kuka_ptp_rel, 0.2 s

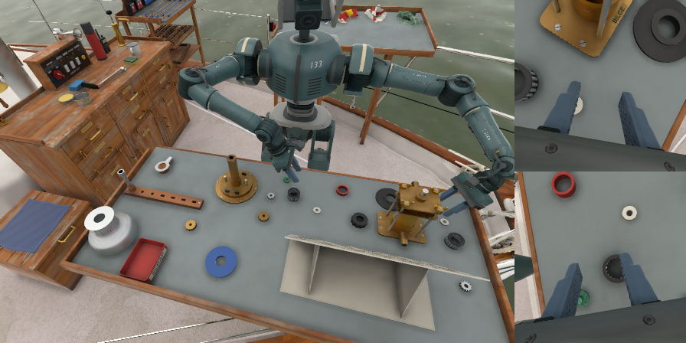R joints 103 21 -110 102 -72 44 -17, 422 56 1007, 0 50 -87, 100 0 0, 44. L joints 80 82 -96 63 -53 78 -98, 409 554 948, 16 -48 -86, -94 -34 1, 44. Torso joints 440. Base. Camera 1048 118 1724, -63 -21 -75, -26 96 -5

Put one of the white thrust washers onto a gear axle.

R: PTP_REL {A1 -3.26, A2 -6.95, A3 -0.80, A4 -9.33, A5 1.30, A6 -0.58, A7 -3.15}
L: PTP_REL {A1 1.13, A2 -6.93, A3 -4.05, A4 -13.99, A5 3.89, A6 3.25, A7 -6.69}
